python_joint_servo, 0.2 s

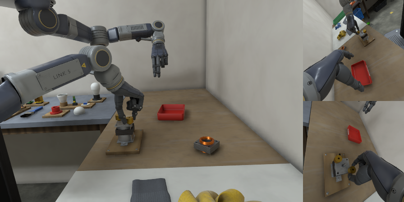R joints -7 44 -58 80 38 -67 -1, 415 179 101, 0 0 -100, 38 93 0, 15, tips 15 26 124, 16 68 125, 6 44 63, -10 42 57, -22 42 51. L joints 76 81 -77 47 111 -101 -100, 418 526 207, 0 0 -100, -28 96 0, 96, tips 15 12 123, 24 -105 124, 6 -106 125, -10 -40 66, -21 -39 60. Torso joints 627. Base. Camera 692 -389 326, -31 91 -26, 95 30 -6
right.servo_j([-0.124, 0.767, -1.018, 1.395, 0.668, -1.162, -0.020])
right.gripper.move(0.015)
right.move_thumb(0.015, 0.026, 0.124)
right.move_index(0.016, 0.068, 0.125)
right.move_middle(0.006, 0.044, 0.063)
right.move_ring(-0.010, 0.042, 0.057)
right.move_little(-0.022, 0.042, 0.051)
left.servo_j([1.333, 1.406, -1.339, 0.828, 1.929, -1.764, -1.743])
left.gripper.move(0.096)
left.move_thumb(0.015, 0.012, 0.123)
left.move_index(0.024, -0.105, 0.124)
left.move_middle(0.006, -0.106, 0.125)
left.move_ring(-0.010, -0.040, 0.066)
left.move_little(-0.021, -0.039, 0.060)
torso.move(0.627)
base.move(0.000, 0.000, 0.000)

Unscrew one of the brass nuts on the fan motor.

right.servo_j([-0.230, 0.709, -0.993, 1.457, 0.273, -1.284, 0.541])
right.move_thumb(0.015, 0.025, 0.124)
right.move_middle(0.006, 0.044, 0.068)
right.move_ring(-0.010, 0.041, 0.060)
right.move_little(-0.021, 0.041, 0.052)
left.servo_j([1.333, 1.406, -1.339, 0.829, 1.929, -1.763, -1.742])
left.move_index(0.023, -0.106, 0.124)
left.move_ring(-0.010, -0.041, 0.066)
left.move_little(-0.021, -0.039, 0.061)
